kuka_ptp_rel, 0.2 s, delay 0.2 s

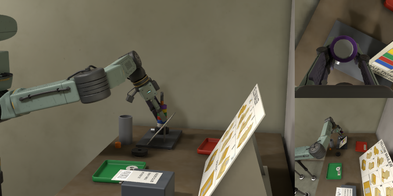R joints 4 104 -84 101 -103 81 -112, 663 437 902, 42 27 -87, 53 -85 0, 33. Torso joints 578. Base. Camera 1170 -1225 1313, -32 93 -19, 95 32 0

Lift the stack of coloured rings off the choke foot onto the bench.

PTP_REL {A1 -0.03, A2 0.98, A3 1.06, A4 -0.62, A5 1.24, A6 0.72, A7 -0.63}
GRIP(27.7)
